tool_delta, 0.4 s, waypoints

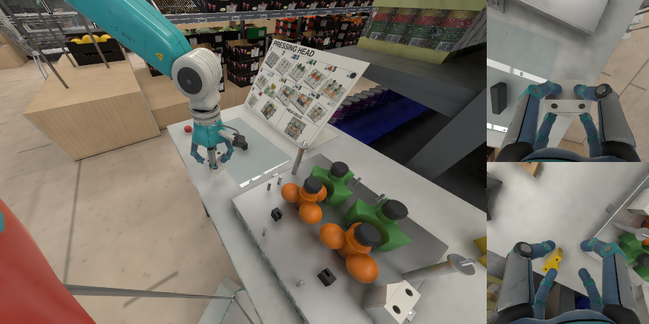R 446 203 16, -1 100 -1, -36 0 93, 54, tips 0 -34 123, 34 0 123, 0 34 123, -34 0 123. L -77 310 308, 1 100 0, 13 0 -99, 32, tips 0 21 122, 21 0 122, 0 -24 123, -25 0 122. Base. Head 30 46. Camera 1217, 0 72 70, 100 0 0

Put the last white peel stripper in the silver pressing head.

R500500500500500500499t500501500i499500500m500500500r500500500 L534517490500501430485t500478488i469499480m499534479r534499479
